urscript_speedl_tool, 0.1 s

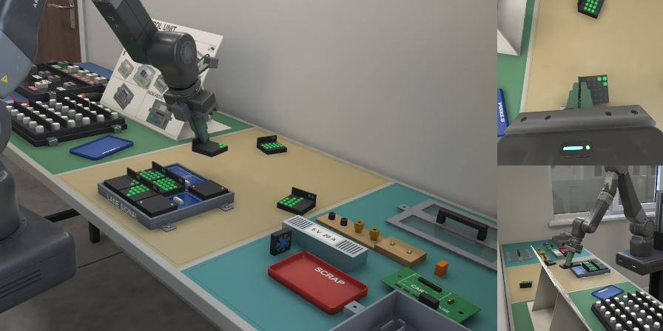R -86 421 1197, 24 91 34, 82 0 -58, 3. Base. Camera 1327, 2 38 93, 100 -5 0

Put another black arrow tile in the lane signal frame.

speedl(in_tool([0.001, -0.003, -0.034, -0.27, -0.02, 0.56]), a=5)
rq_move(255)
set_base([0.000, 0.000, 0.00])
